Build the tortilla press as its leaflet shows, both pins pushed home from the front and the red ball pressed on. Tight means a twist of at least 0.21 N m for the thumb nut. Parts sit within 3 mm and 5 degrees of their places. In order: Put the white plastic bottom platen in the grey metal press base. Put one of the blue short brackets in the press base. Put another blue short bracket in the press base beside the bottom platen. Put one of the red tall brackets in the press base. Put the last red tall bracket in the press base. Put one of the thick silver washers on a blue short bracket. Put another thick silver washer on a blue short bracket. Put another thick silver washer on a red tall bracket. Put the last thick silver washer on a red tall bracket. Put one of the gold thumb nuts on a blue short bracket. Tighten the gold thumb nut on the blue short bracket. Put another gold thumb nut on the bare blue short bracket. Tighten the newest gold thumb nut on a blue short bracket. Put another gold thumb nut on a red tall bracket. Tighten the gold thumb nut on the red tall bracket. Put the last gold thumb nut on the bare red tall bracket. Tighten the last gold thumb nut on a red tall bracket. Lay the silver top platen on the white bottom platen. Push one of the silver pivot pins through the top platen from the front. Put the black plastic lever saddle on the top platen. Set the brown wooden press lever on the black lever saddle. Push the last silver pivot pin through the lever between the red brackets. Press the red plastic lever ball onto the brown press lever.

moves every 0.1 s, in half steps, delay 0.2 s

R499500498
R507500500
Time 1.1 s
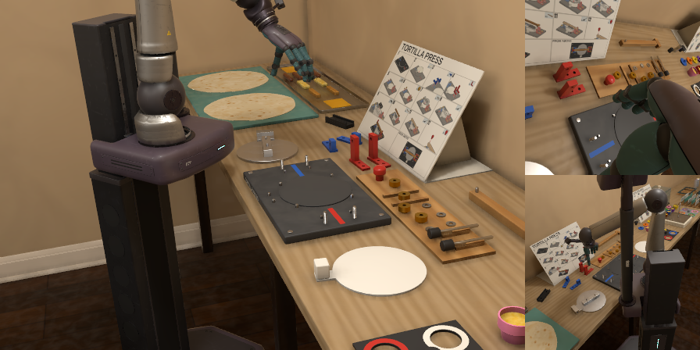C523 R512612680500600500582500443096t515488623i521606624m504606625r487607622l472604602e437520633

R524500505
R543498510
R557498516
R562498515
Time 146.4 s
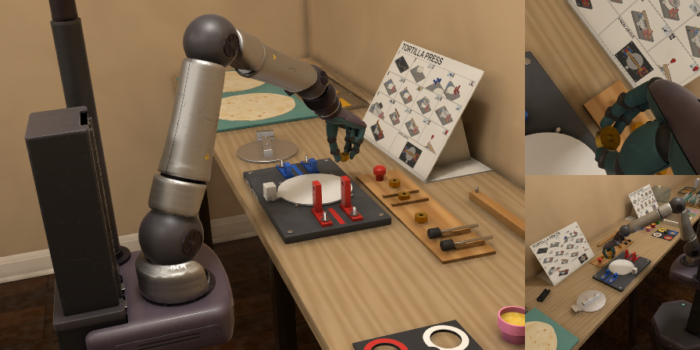C523 R538650628500600499575501566020t515528624i524562626m506563625r490543556l478541551e476560540

R416498608501454502500
R428502592501462502500
R442510572503470501500
R463522544
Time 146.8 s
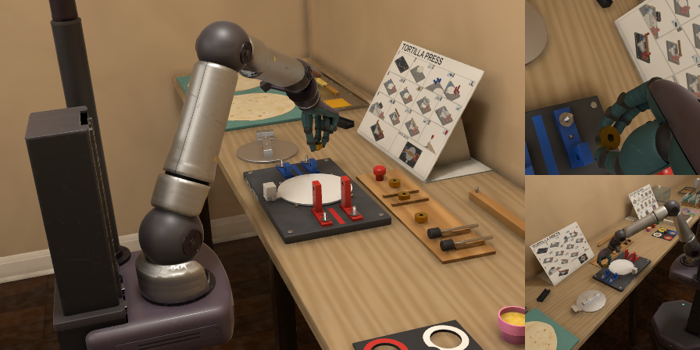C523 R524650649500600499552501585020t515528624i524562626m506563625r490543556l478541551e480564547

R482530522502492499500
R495524503
R499514498
hold
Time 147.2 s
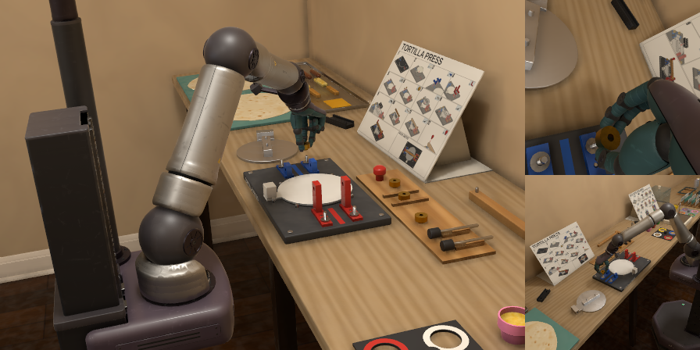C523 R518654657500600499543500591020t515528624i524562626m506563625r490543556l478541551e483568552

hold
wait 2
R500498496
R501502495
R501504495t502511498
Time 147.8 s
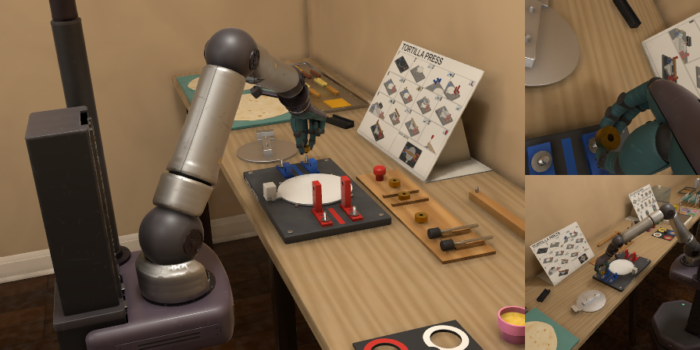C523 R518655657500600500542500591020t515528624i524562626m506563625r490543556l478541551e483569553

R502506496
R502506496
R501508497
R499510498
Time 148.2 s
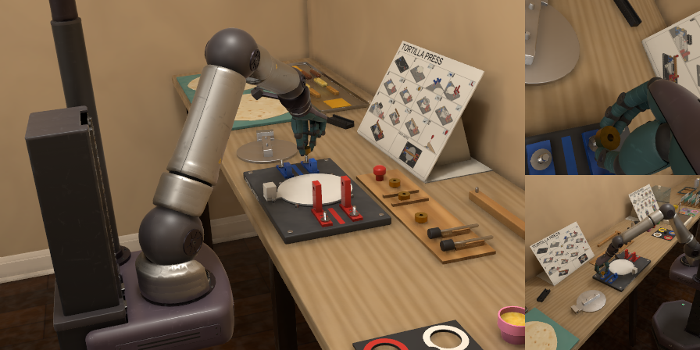C523 R518656656500600500542500591020t515528625i524562626m506563625r490543556l478541551e483569553

R499512498
R499512498
R498512497
R498512497
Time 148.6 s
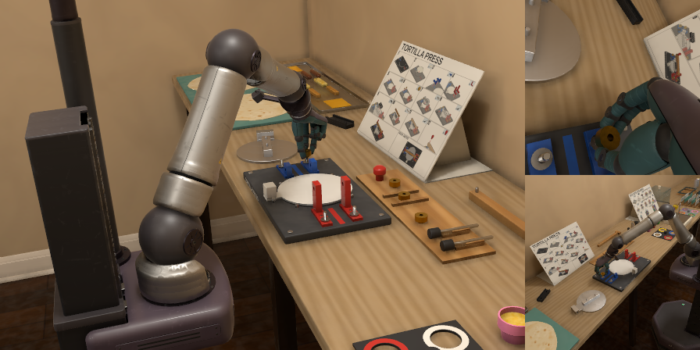C523 R518658657500600500542500591020t515528625i524562626m506563625r490543556l478541551e484569553

R498512497
R498512497
R498512497
R498498497
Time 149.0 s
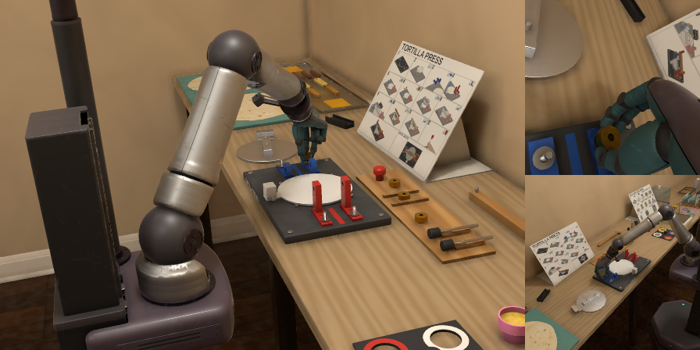C523 R518660657500600500543500591020t515528625i524562626m506564625r490543556l478541551e484570554

R498496497
hold
hold
hold
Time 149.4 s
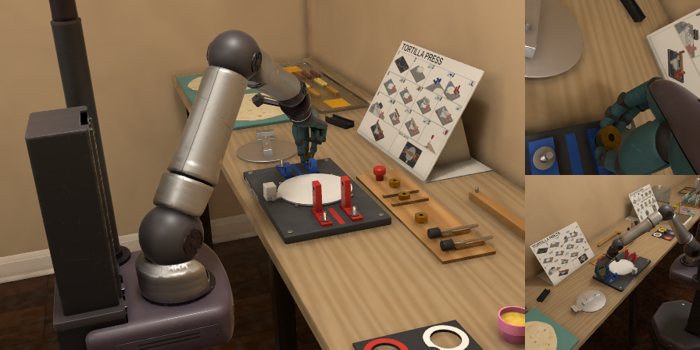C523 R518660657500600500543500591020t516528625i524562626m506564625r490543556l478541551e484570554

hold
R498498497500504500500
R498498497500514500500
R496500498498544501500
R498500497498578501500
R498498497500608500500
R498498497501624497500
